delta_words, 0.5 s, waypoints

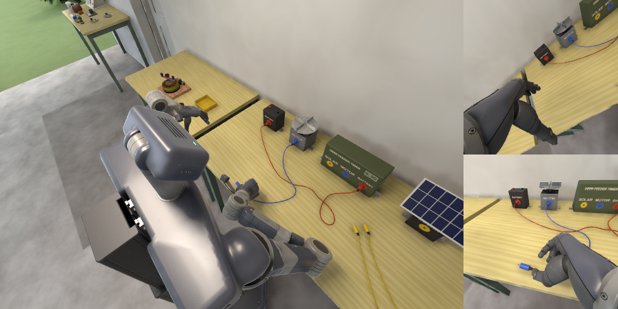R -54 862 522, -33 79 52, 85 0 53, 15, tips 15 26 124, 16 68 125, 7 43 74, -10 40 66, -21 39 60. L -245 695 744, 0 100 0, -79 0 -62, 96, tips 15 12 123, 21 -106 124, 4 -106 125, -13 -107 122, -28 -104 102. Base. Camera 925, -9 77 63, 99 12 0

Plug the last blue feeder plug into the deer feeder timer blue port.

R left 20 down 50 away 34 tipaway 0 close 1t500500500i500500500m500500499r500500500l500500500 L right 0 tipaway 0 B500500500
